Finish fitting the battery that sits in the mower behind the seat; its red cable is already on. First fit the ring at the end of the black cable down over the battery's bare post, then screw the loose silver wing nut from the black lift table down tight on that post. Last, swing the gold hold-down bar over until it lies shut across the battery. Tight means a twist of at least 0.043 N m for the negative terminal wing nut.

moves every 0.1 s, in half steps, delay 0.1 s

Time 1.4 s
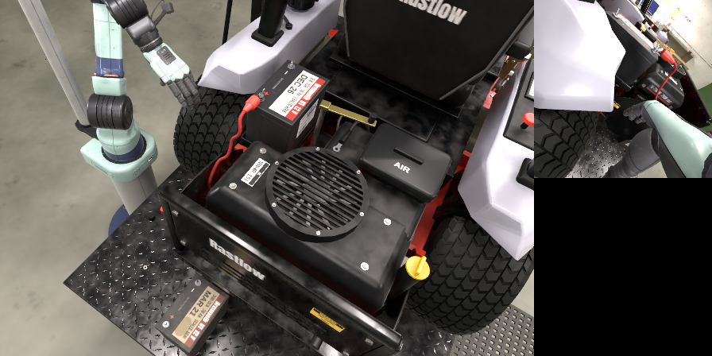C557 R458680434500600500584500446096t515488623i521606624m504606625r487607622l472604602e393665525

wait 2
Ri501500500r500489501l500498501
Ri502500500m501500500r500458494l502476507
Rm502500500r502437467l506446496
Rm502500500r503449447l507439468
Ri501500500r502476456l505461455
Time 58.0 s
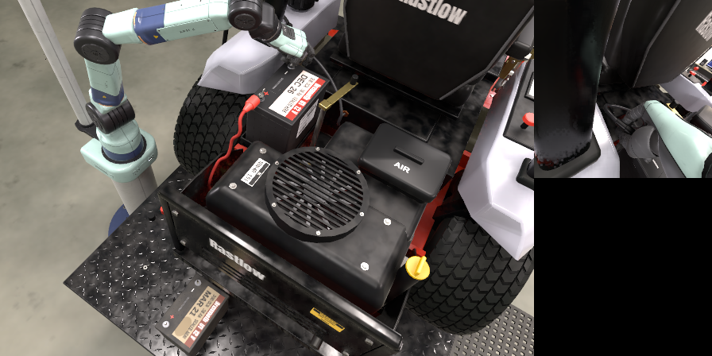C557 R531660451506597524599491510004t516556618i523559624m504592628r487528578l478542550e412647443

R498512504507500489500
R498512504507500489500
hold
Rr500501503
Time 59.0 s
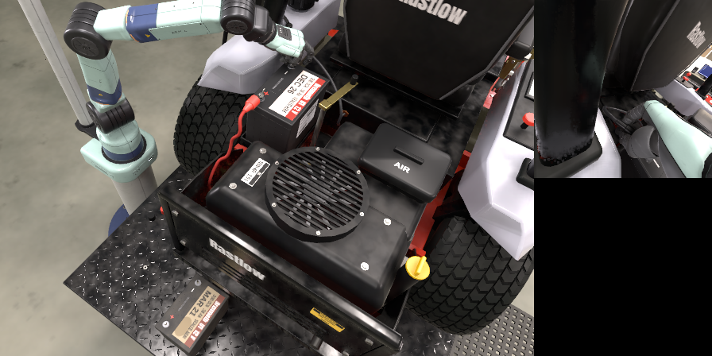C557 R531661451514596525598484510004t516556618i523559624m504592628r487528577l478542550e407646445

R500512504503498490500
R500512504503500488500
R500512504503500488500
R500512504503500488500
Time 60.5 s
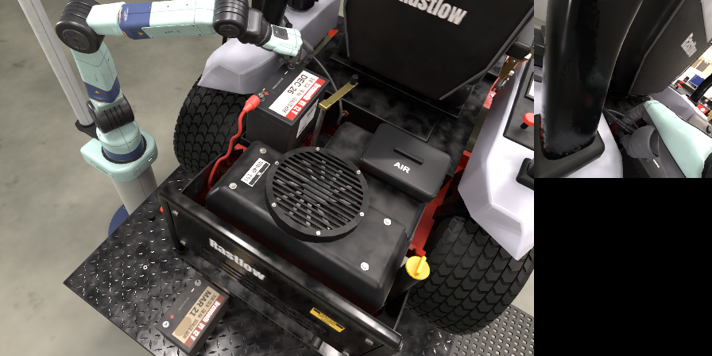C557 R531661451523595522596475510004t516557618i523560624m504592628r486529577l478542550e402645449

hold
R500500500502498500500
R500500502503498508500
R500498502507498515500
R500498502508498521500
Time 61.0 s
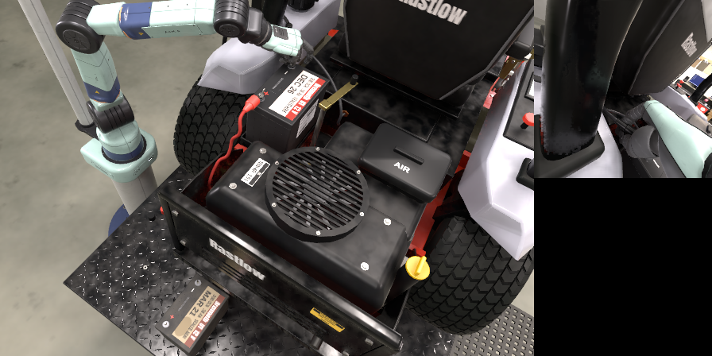C557 R531661451520595523597477510004t516557618i523559624m504592628r486528577l478542550e404645447

R500498502506498521500
R500498502506498523500
R498500502506498519500
R500500502505498512500
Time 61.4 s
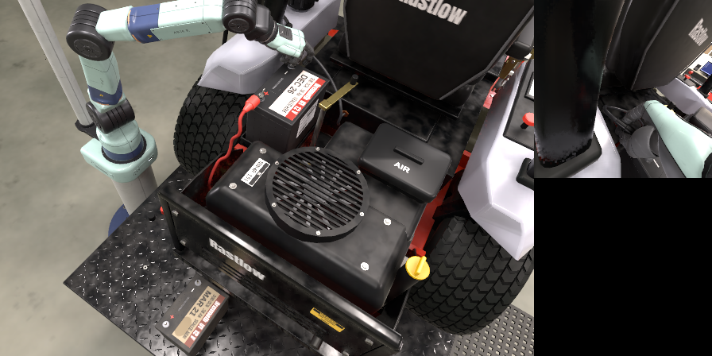C557 R530660451507596526599490510004t516557618i523559624m504592628r486528577l478542550e411647443

hold
hold
hold
R500498502
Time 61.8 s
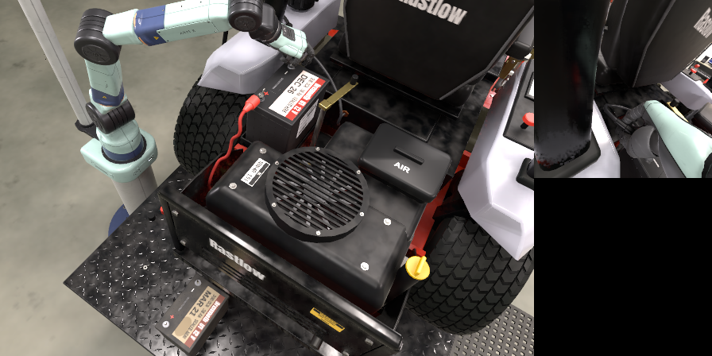C557 R530660451503596527599494510004t516557618i523559624m504592628r486528577l478542550e413648442

R500496500
R500494500
R500494500502500498500
R500492500
hold
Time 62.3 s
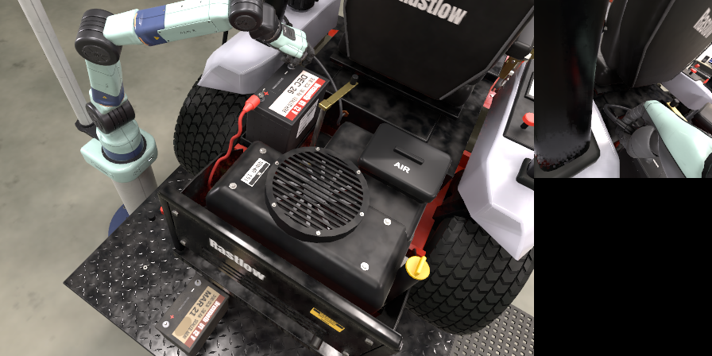C557 R530660451504596527599494509004t516557618i523559624m504592628r486528578l478542550e413648442

hold
hold
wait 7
R500496502502498500500
R500492502504498504500
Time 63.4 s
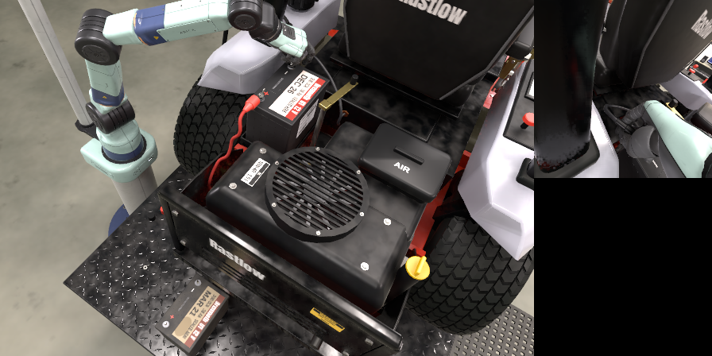C557 R530659451504596527599493509004t516557618i523559624m504592628r486528578l478542550e413648442

R500486500505498507500
R498484500505498507500
R498480500504498504500
R500480500
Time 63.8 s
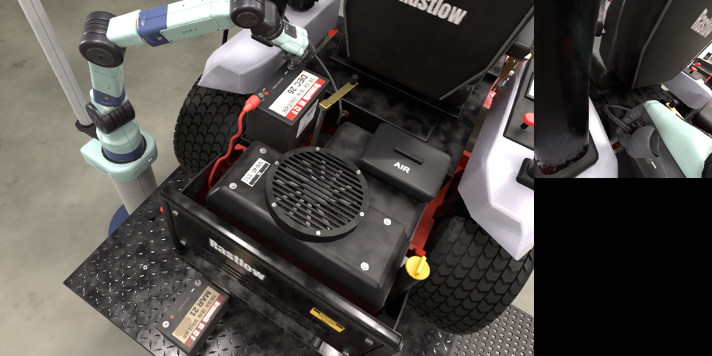C557 R530657451501596530599496509004t516557618i523559624m504592628r486528578l478542550e417649441

R500480500
R500480500
R498482502
hold
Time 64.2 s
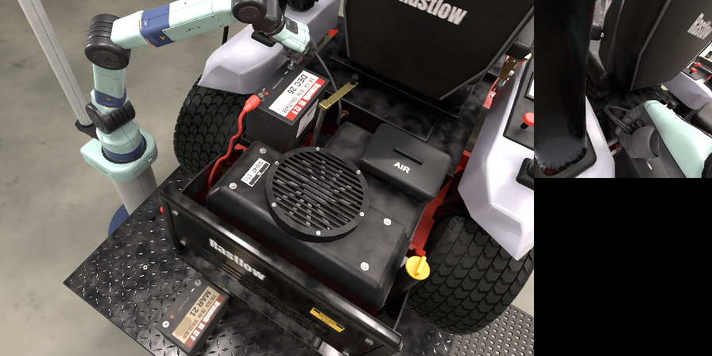C557 R530654451500596530600497510004t516557618i523559624m504592628r486528577l478542550e419650441

R498492502
hold
hold
hold
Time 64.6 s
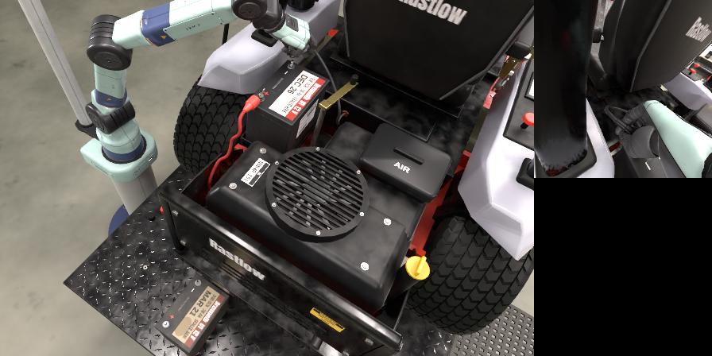C557 R530653451500595530600497510004t515557618i523559624m504592628r486528577l478542550e419650441

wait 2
Rr501501507
Rr501503509
Rr501504510
Rr501506511
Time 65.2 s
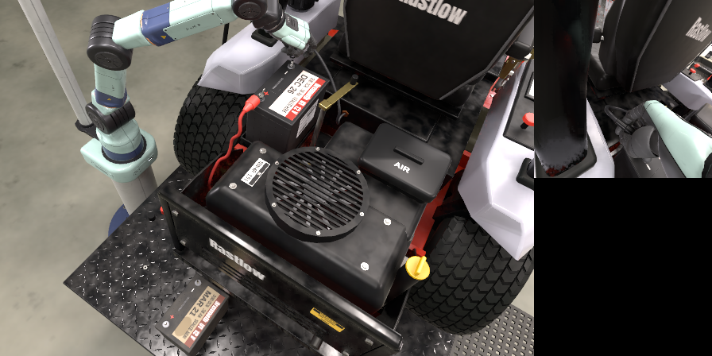C557 R530653451500595530600497510004t515557618i523559624m504592628r487528582l478542550e419650441

Rr501506510
Rr501504509
hold
hold
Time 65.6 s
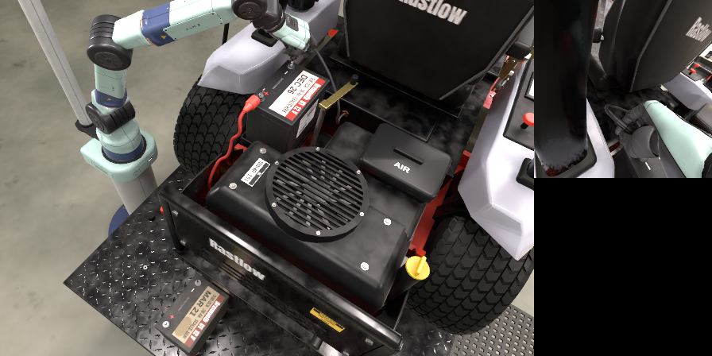C557 R530653451500595530600497510004t515557618i523559624m504592628r487530588l478542550e419650441

hold
hold
hold
R500500500496502502500
R500502500491504505500
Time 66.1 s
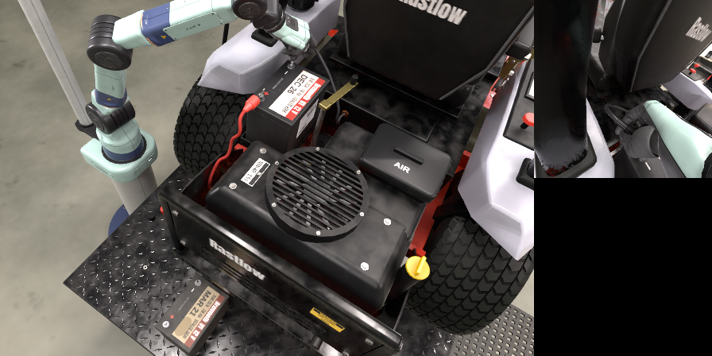C557 R530653451500596529600498509004t515557618i523559624m504592628r487530588l478542550e419650441

R502502502489506507500
R502502502487508507500
R502502502487508507500
R500502502487506507500
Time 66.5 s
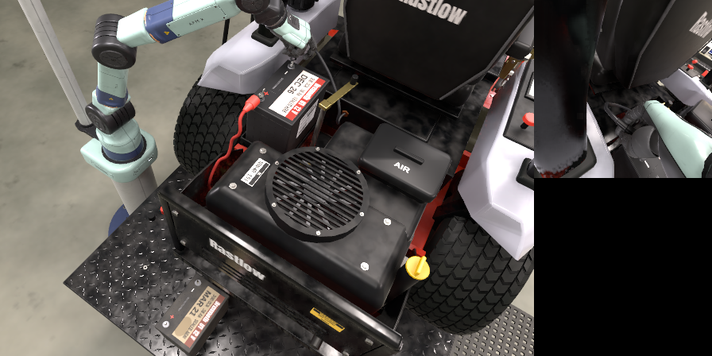C557 R530654451496598522600503504004t515557618i523559624m504592628r487530588l478542550e422650443

R500502502492504503500
hold
hold
R500498500
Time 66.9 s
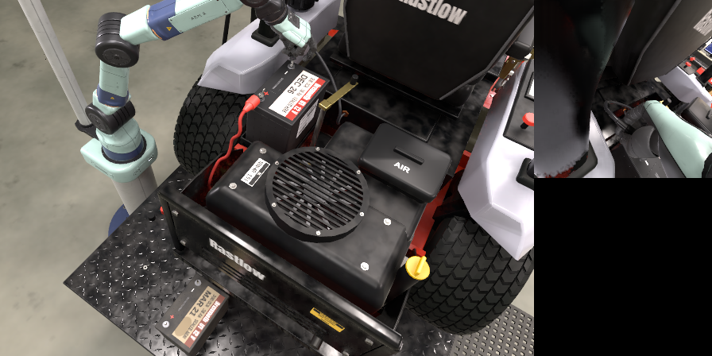C557 R530654450495598518600505501004t515557618i523559624m504592628r487530588l478542550e423650444

hold
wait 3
R500500502
R500504502
R498506502
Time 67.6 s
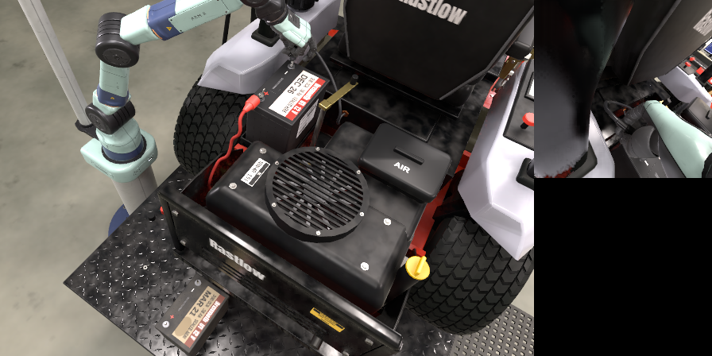C557 R530654450495598518600505501004t515557618i523559624m504592628r487530588l478542550e423650444

R498506500
hold
R500504500
R500504500
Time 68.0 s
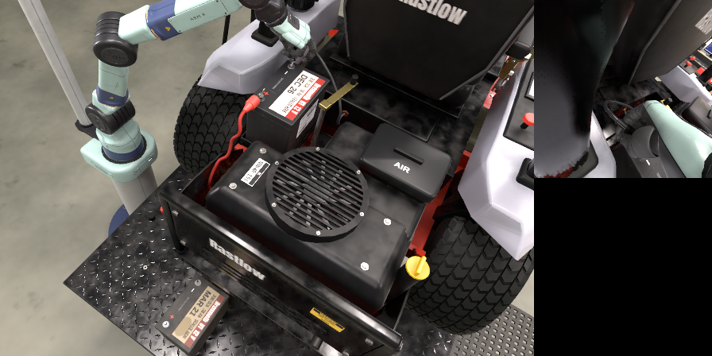C557 R530655450495598518600505501004t515557618i523559624m504592628r487530588l478542550e422650444

R500506500
R500506500
R500508502
R500510502
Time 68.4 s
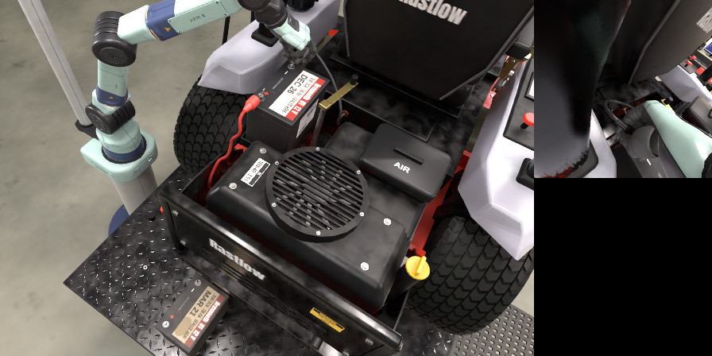C557 R530656450495598518600505501004t515557618i523559624m504592628r487530588l478542550e421650444

R500512502
R500512500
R498510500
R498508500
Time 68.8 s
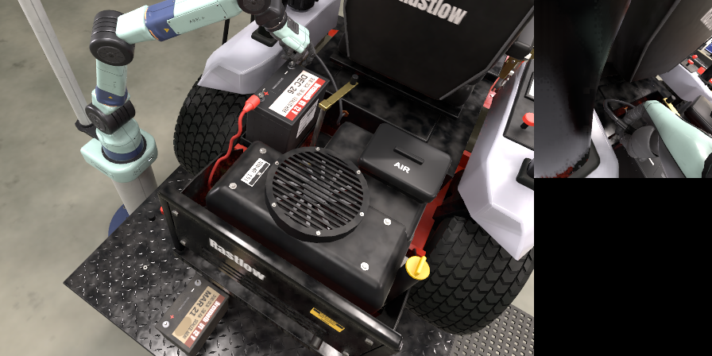C557 R530659450495598518600505501003t515557618i523559624m504592628r487530589l478542550e420649444

R498508502
R500506502
R500508500
hold
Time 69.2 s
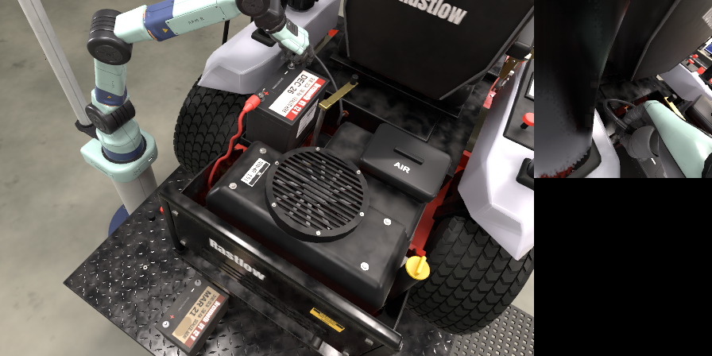C557 R530660450495598518600504501003t515557618i523559624m504592628r487530588l478542550e419649445

Rr499497493
R500500500
hold
Rr500499500
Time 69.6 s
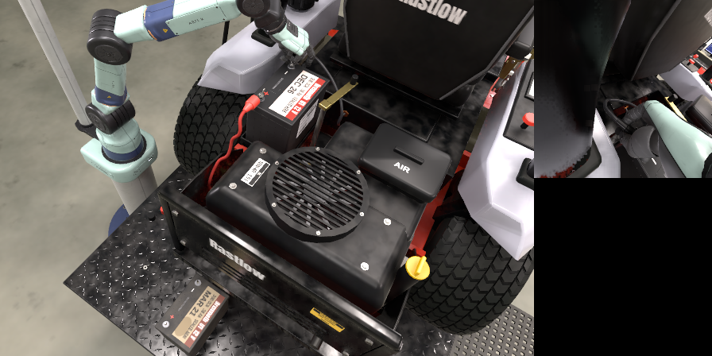C557 R530660450495598518600505502003t515557618i523559624m504592628r486527581l478542550e419649444

R500498500500500500500r500501502
hold
hold
R498498502503496506500
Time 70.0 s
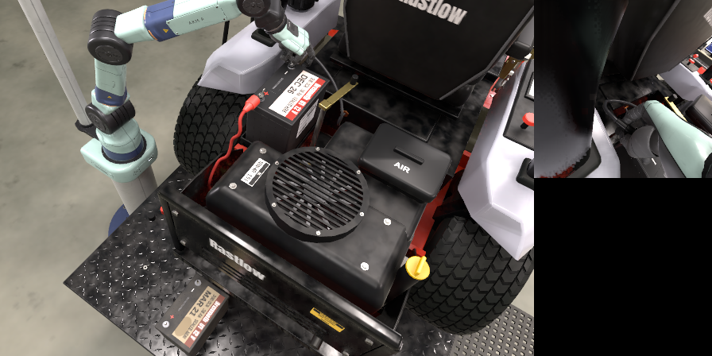C557 R530660450495598517600505501003t515557618i523559624m504592628r486527581l478542550e419649445

R498496502507494513500
R498496500508494517500
R498498500508494517500
R498498500507494517500
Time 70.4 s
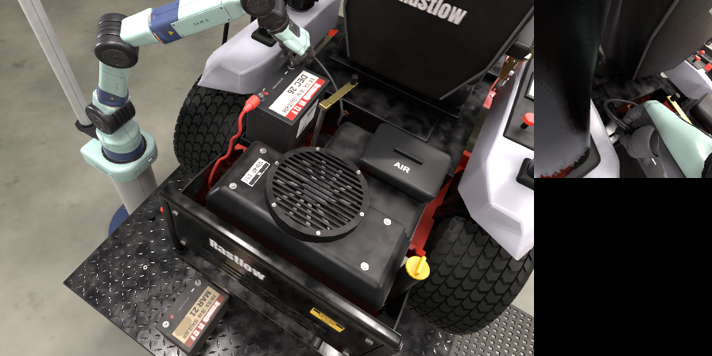C557 R530659451488597520599512504003t515557618i523559624m504592628r486527581l478542550e426652443

R498498500507494517500
R498498502505496512500
hold
hold
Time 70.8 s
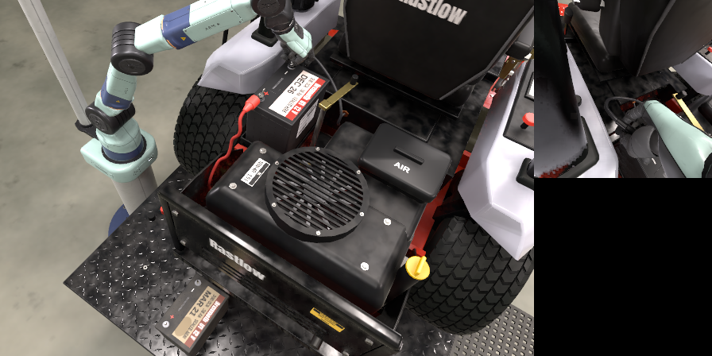C557 R529659451479595523598520506003t515557618i523559624m504592628r486527582l478542550e432655442

R500500500
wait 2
R500500500502498500500
R500502500
R500504500
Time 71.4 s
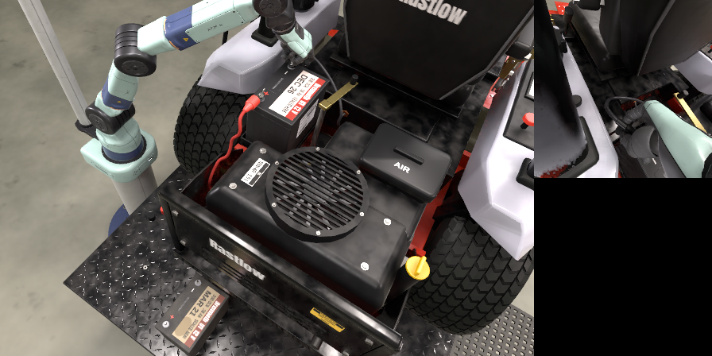C557 R529659451478595523598521507003t515557618i523559624m504592628r486527582l478542550e433655442

R500504502
R500502502502500498500
hold
hold
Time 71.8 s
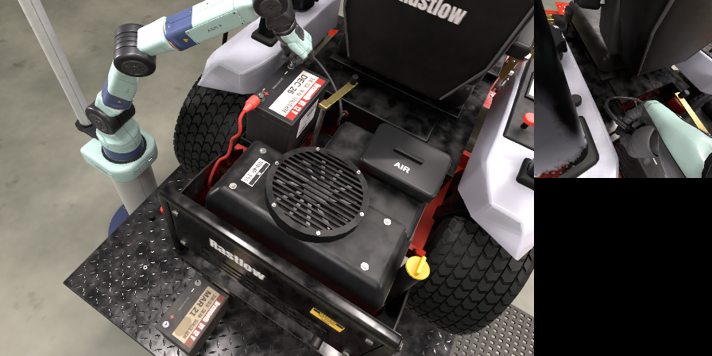C557 R529660451478595524598521507003t515557618i523559624m504592628r486527582l478542550e432655441

hold
R498498500
R498494500
R498492500
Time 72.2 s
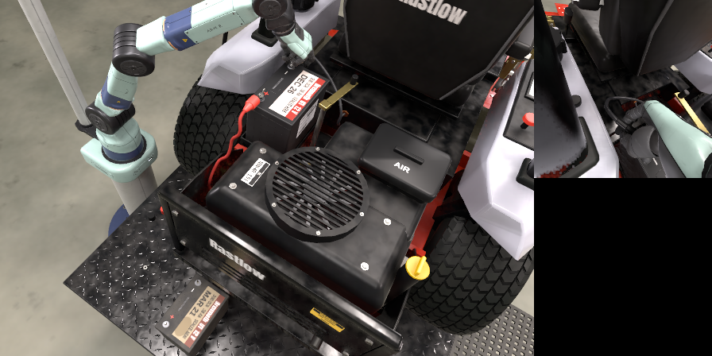C557 R529660451478595524598521507003t515557618i523559624m504592628r486527582l478542550e432655441

hold
R500494500
hold
hold
